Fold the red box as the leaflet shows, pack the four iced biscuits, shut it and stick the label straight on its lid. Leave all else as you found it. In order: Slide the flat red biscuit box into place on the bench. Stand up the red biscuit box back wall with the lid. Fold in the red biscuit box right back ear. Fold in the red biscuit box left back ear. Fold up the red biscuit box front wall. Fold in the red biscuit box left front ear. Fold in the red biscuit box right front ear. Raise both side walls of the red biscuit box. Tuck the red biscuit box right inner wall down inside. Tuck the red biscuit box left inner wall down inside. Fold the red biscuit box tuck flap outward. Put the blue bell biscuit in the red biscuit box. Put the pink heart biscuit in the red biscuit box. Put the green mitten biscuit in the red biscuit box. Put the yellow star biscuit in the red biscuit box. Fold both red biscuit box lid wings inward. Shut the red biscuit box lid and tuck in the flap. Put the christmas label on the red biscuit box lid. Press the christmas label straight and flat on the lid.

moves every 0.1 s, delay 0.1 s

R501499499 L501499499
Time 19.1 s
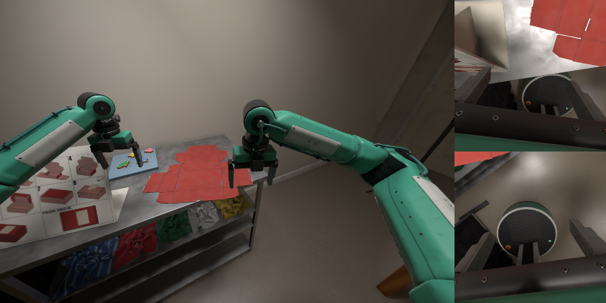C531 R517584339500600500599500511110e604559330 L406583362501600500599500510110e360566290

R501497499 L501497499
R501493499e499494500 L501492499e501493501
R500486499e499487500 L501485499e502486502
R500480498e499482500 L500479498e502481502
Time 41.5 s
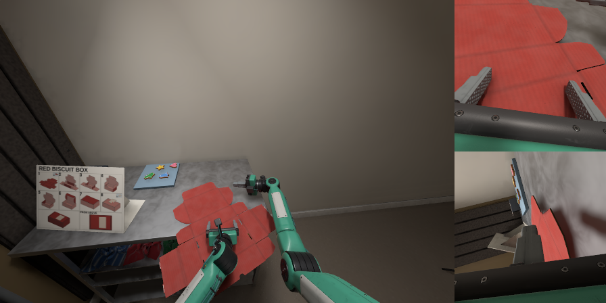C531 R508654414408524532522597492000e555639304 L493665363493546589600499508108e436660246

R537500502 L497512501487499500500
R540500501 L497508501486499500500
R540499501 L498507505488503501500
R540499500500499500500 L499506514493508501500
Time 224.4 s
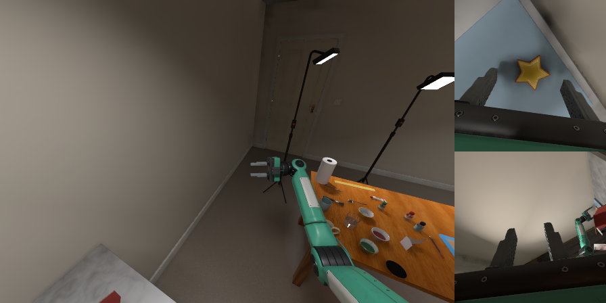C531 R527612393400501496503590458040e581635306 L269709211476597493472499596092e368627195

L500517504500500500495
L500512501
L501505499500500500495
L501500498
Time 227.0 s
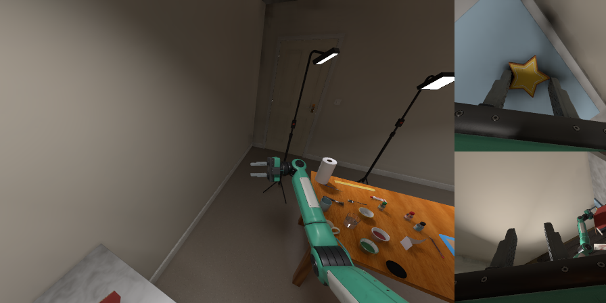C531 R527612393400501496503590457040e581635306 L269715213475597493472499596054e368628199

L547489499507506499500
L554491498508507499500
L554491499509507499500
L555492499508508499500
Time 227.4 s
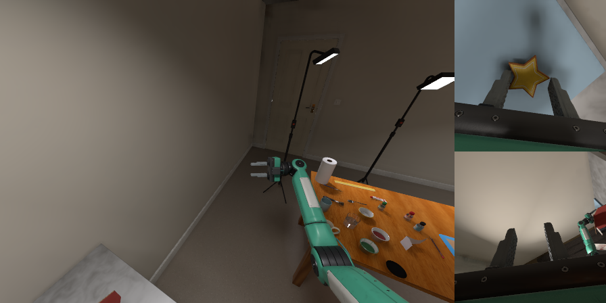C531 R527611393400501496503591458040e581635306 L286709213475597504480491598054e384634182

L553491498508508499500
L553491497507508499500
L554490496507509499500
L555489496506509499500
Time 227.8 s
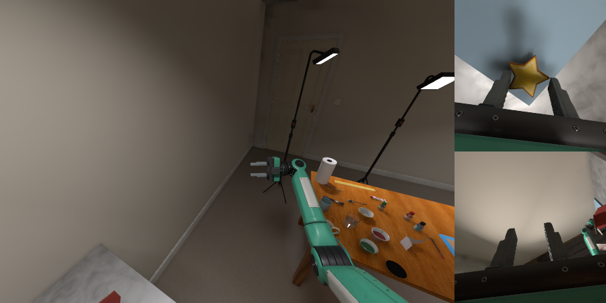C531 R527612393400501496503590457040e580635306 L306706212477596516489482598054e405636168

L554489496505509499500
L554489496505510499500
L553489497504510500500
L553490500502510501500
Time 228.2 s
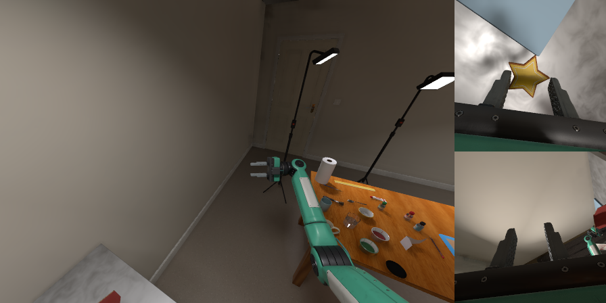C531 R527612393400501496503590458040e580635306 L329701211480595526503474597054e425633157

L553490502500511501500
L553491506499511501500
L552493510498510502500
L550495515496509503500
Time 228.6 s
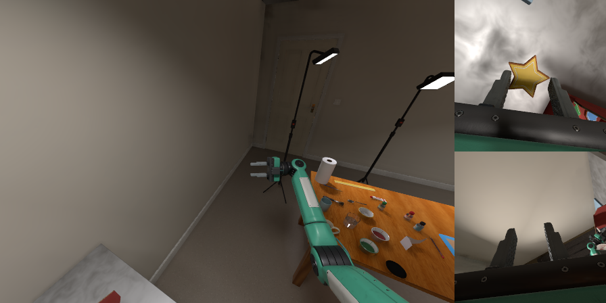C531 R527612393400501496503590458040e580635306 L354696212483594530520473594054e443627151

L548497518495509503500
L546500522494509503505
L544501525493508503500
L542502528493506503500e520505511
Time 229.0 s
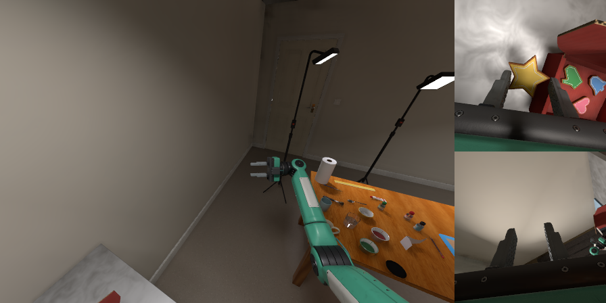C531 R527612393400501496503590457040e580635306 L376694221482595525534482592054e458625152

L540504530493506503500e505501503
L538508530493506503500e497503502
L533513527493505503500e493507504
L522524518496503502500e494510507
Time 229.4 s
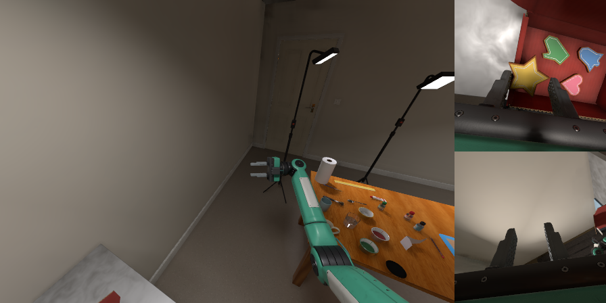C531 R527612393400501496503590457040e579635306 L394697234479596516544494590054e462626154

L510535508498502501500e498511510
L503539502e499511510
L501537499
L500527498
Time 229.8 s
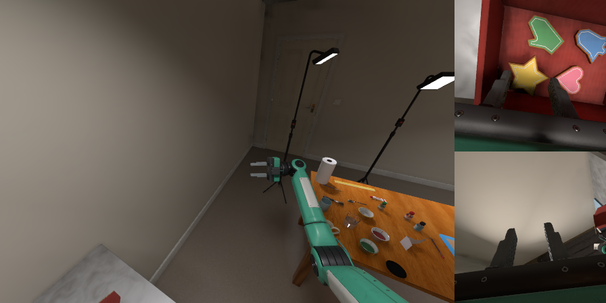C531 R527612393400501496503590457040e580635306 L400711239477597512547500588054e461631158

L499517499500500500514
L500508499500500500510
L500502499
hold
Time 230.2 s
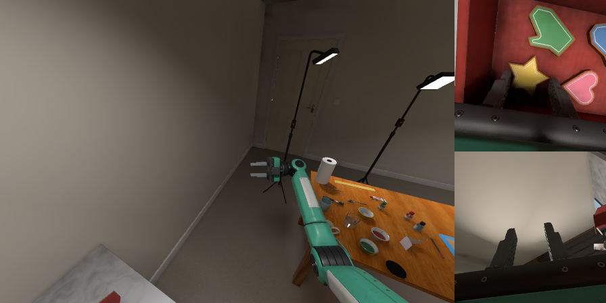C531 R527612393400501496503590457040e580635306 L400719239477597512547500588054e460633160

hold
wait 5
L499500499
hold
L499500499
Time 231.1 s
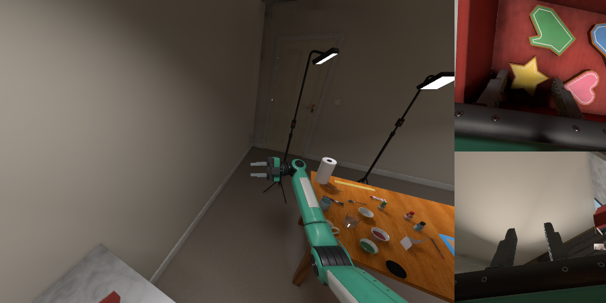C531 R527612393400501496503590457040e580635306 L400719239477597512547500588064e460633160

hold
hold
L501478499
L501456498
L502449498
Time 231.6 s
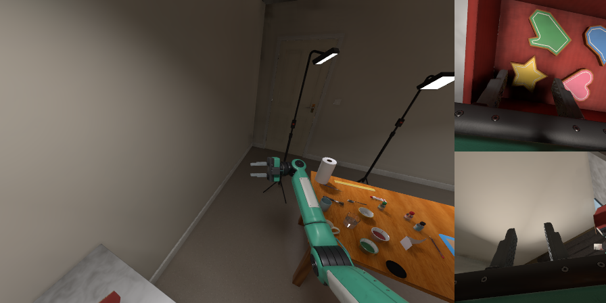C531 R527612393400501496503590457040e580635306 L400713239477597512547500588064e461632159

L502453498
L501471498
hold
hold
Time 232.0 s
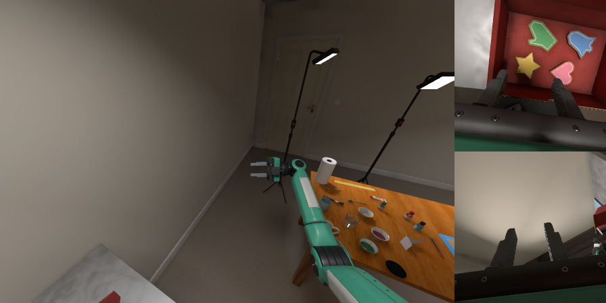C531 R527612393400501496503590458040e579635306 L401697239477597512547500588064e462627155

hold
L499499499
Le488499494
Le481497490
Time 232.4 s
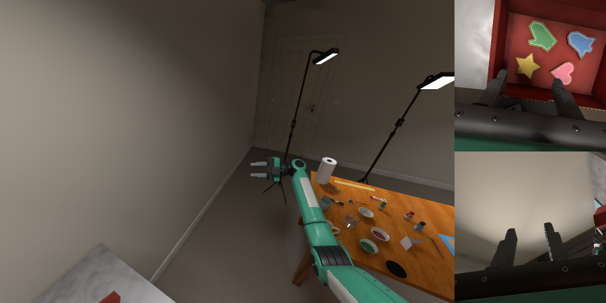C531 R527612393400501496503590457040e580635306 L401697239477597512547500588064e462627155

hold
hold
hold
hold
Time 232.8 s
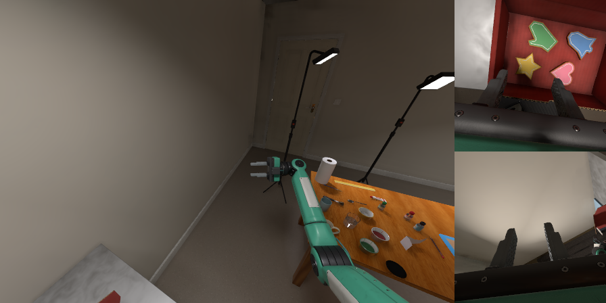C531 R527612393400501496503590458040e580635306 L401697239477597512547500588064e458626153

B499500503
B496499510
B492498520
B489497530
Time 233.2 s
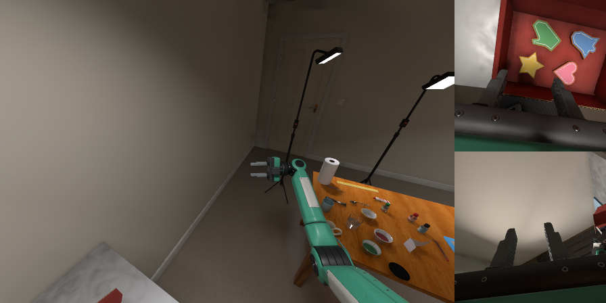C531 R527612393400501496503590457040e580635305 L401697238477597512547500588064e457626153

B486496539
B483495546
B480494554
B477493562
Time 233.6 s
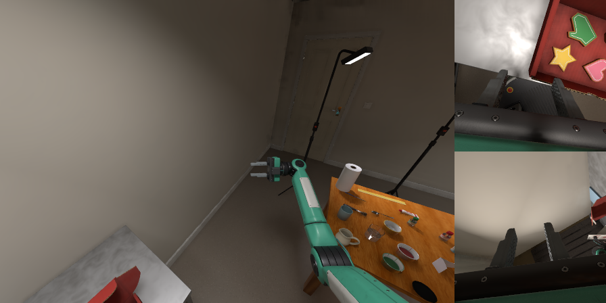C531 R527612393400501496503590457040e581635305 L401697239477597512547500588064e456626154

B475492567
B474492571
B472491576
B471491579
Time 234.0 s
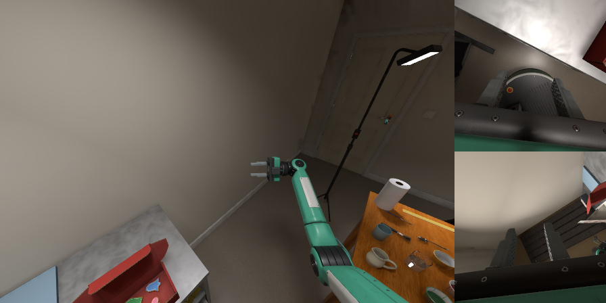C531 R527611393400501496503590458040e582635305 L401697239477597512547500588064e455626155

B471490580
B471490580
B471491579
B472491576
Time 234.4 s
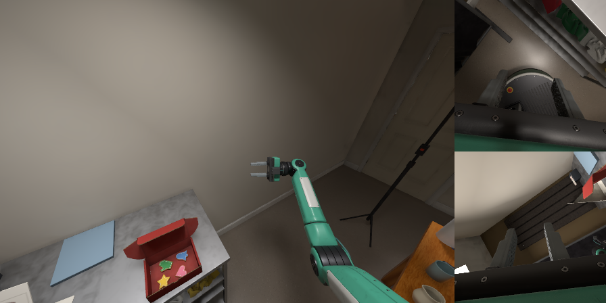C531 R527611393400501496503590458040e582635305 L401697239477597512547500588064e455626155

B473491574
B475492569
B476493564
B478494558
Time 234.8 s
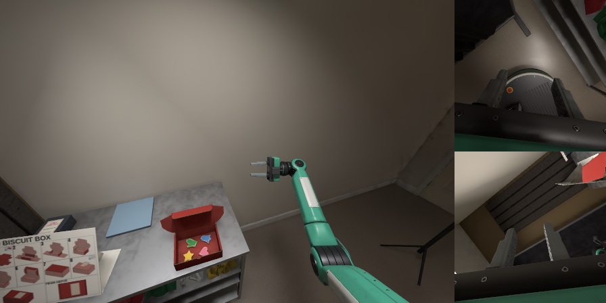C531 R527612393400501496503590458040e582635306 L401697239477597512547500588064e456626155

B481495550
B484495543
B488496534
B491497525
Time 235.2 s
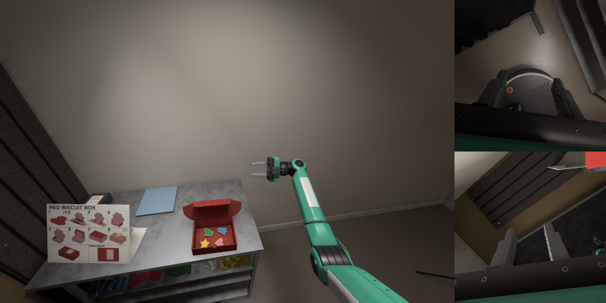C531 R527611393400501496503591458040e581635306 L401697239477597512547500588064e457626155

B494499515
B498500506
hold
hold
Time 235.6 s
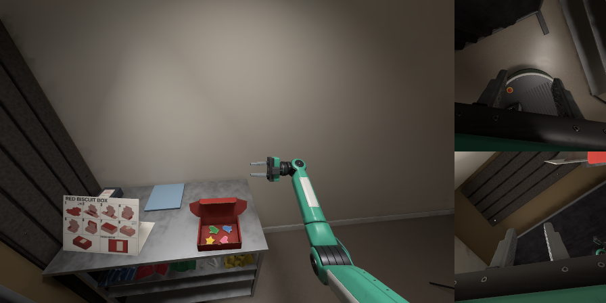C531 R527612393400501496503590458040e580635307 L401697239477597512547500588064e458626153

hold
hold
hold
hold
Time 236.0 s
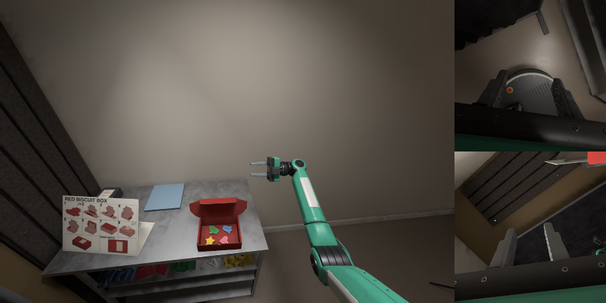C531 R527612393400501496503590457040e580635306 L401697239477597512547500588064e458626152

hold
hold
R500500499 L500501499
R500504498e500505500 L500505499e500505500
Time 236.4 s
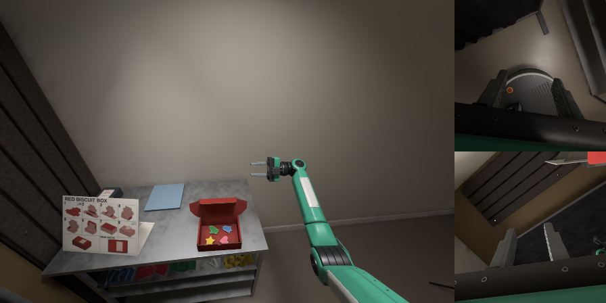C531 R527612393400501496503590457040e580635306 L401697239477597512547500588064e458626153

R500509498e500511500 L500510499e500511500
R499514499e500516501 L499514499e500517500
R499518499e500519501 L499519499e500520501
R499523499e499521500 L500524499e500522501
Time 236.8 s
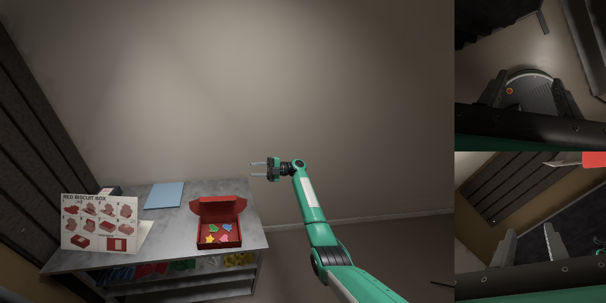C531 R527612393400501496503590458040e580634306 L401697239477597512547500588064e458625153

R500525499e499521499 L500526499e500522501
R500522498e500520500 L500522499e500521501
R500519498e500520500 L500520499e500521501
R500519499e500520501 L500520499e500521500
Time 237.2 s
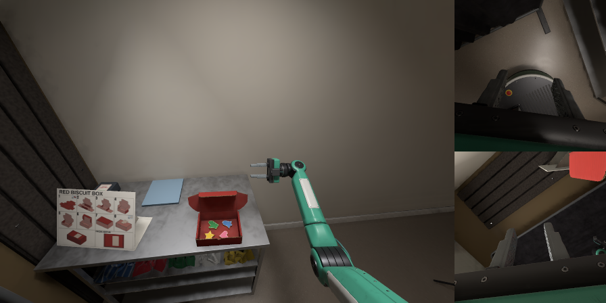C531 R527613393400501496503590458040e580634306 L401698239477597512547500588064e458625153

R499519499e500520501 L499520499e500521501
R499518499e500520501 L499519499e500521500
R500518499e500520501 L500519499e499521500
R500520498e500521500 L500521499e499522500
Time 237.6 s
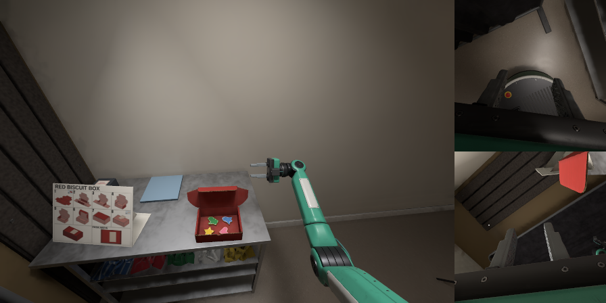C531 R527613393400501496503590457040e580635306 L401698239477597512547500588064e458626153

R500520498e499521500 L500521499e500522501
R499520499e499520501 L500521499e500522501
R499520499e500520501 L499520499e500521501
R500520499e500520501 L499520499e500521501
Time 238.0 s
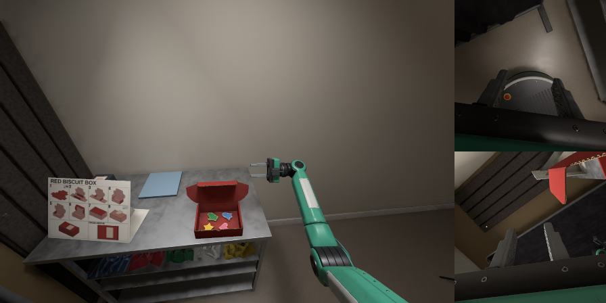C531 R527613393400501496503590458040e579634306 L401699239477597512547500588064e458625153

R500518499e500519501 L500519499e500520500
R499518499e500520501 L500520499e499521500
R499519498e500520500 L500520499e499521500
R500519498e500520500 L500520499e500521501
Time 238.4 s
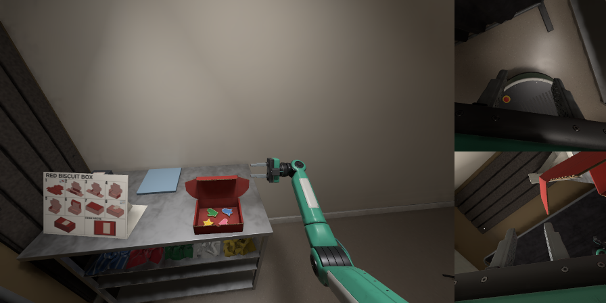C531 R527613393400501496503590458040e580635306 L401698239477597512547500588064e458626153

R500519499e500520501 L500519499e500521501
R500516499e500519502 L500517500e500521500
R500512499e500518502 L500513500e499519499
R500506499e500511502 L499507499e499512499
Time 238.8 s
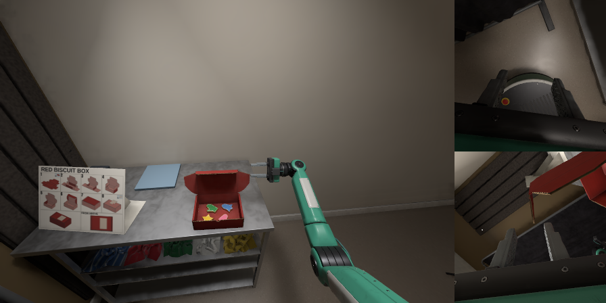C531 R527612393400501496503590457040e580634306 L401697239477597512547500588064e458625153

hold
hold
L500501499
hold
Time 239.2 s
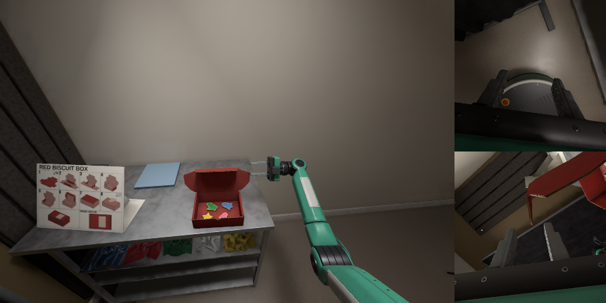C531 R527611393400501496503591458040e580635306 L401696239477597512547500588064e458626153

R499500499
R499500499502499500500 L501498505501502500500
R501499498507497498500 L504493522503509499500
R502497498511495496504 L507488537504516498503
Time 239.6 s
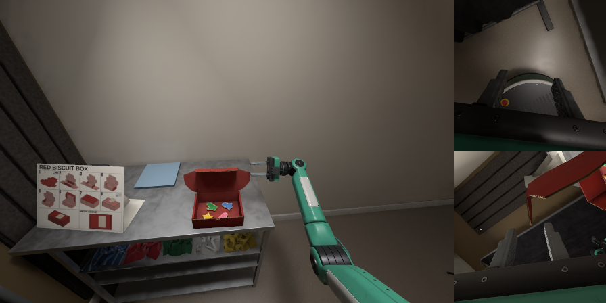C531 R527611393400501496503591459040e580634307 L401696240477597513548499588064e457626153

R502497498513495496500 L508486542505518498500
R501497498514495496500 L509484542505518497497
R502498498514494496500 L510483542505518497500
R502498498513494496500 L510482542505518498500
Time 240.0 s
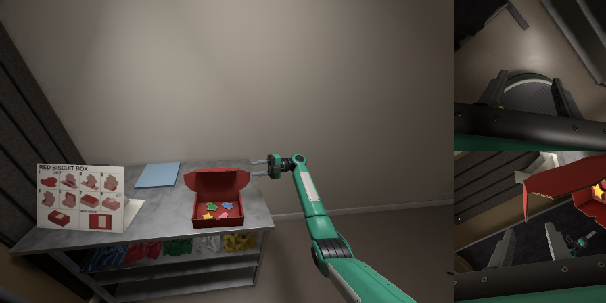C531 R528611393401508489511597477044e581631310 L404690257485596524568492573063e444633157

R502498498513495497500 L510481541505518498500
R501497499513495497503 L511480540505518497500
R501498499513494496500 L511480540505518497500
R501498499514494496496 L511479540506518498503
